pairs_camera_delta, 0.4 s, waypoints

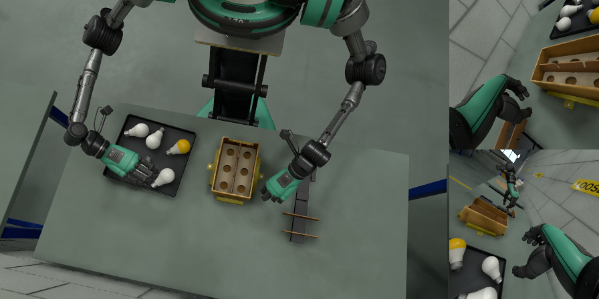R -244 60 936, 34 43 84, 83 29 -48, 64, tips 15 7 125, 21 86 126, 4 87 125, -12 87 122, -28 89 109. L 156 133 985, 1 40 92, 81 -54 23, 22, tips 15 -28 124, 24 -66 125, 6 -65 126, -10 -40 66, -21 -39 60. Base. Camera 1941, -1 -29 -96

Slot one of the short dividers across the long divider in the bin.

R: position x=+0 y=+0 z=+0 grip=+1 thumb thumb_x=+0 thumb_y=-1 thumb_z=+0 index index_x=+0 index_y=+0 index_z=+0 middle middle_x=+0 middle_y=+0 middle_z=+0 ring ring_x=+0 ring_y=+0 ring_z=+0 little little_x=+0 little_y=+1 little_z=+0 | L: position x=+70 y=+50 z=-9 rotation rx=+3.7 ry=-9.6 rz=-26.5 grip=+1 thumb thumb_x=+0 thumb_y=+0 thumb_z=+0 index index_x=+0 index_y=+0 index_z=+0 middle middle_x=+0 middle_y=+0 middle_z=+0 ring ring_x=+0 ring_y=-1 ring_z=-1 little little_x=+0 little_y=+0 little_z=+0 | base forward=+0 left=+0 turn_left=+0.0
